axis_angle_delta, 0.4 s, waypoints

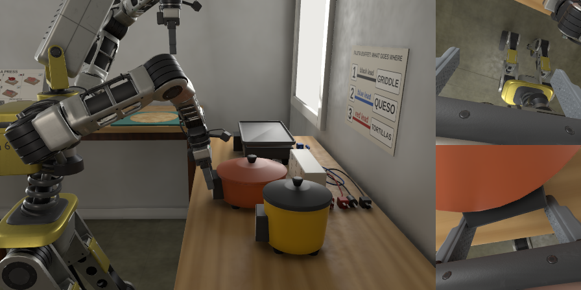R 446 60 71, 23 -2 -97, -11 -99 -1, 81. L 346 210 466, 0 0 -100, 0 -100 0, 110. Base. Camera 340 -985 504, 12 95 -29, 99 -13 -1

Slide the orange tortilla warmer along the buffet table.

right position: -1.5 0.0 0.0; rotation: -0.11 0.62 -0.78 2.4; gripper: 6.8
left position: -0.2 0.0 0.1; rotation: 0.19 -0.98 -0.01 0.1
base: 0.0 0.0 0.0
